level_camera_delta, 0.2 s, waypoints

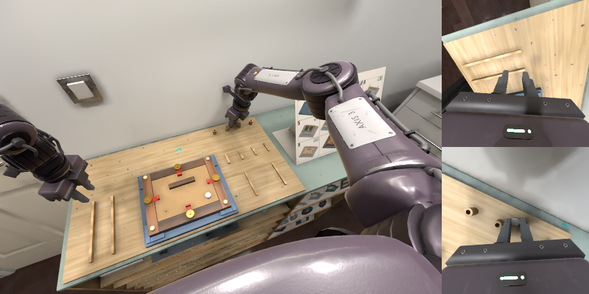R 54 601 617, -20 97 16, 64 0 77, 17. L -398 515 234, 0 100 0, -2 0 100, 28. Base. Camera 632, 0 78 62, 100 0 0

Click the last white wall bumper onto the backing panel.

R499473499500500500483 L500500500500500500500 B500500500
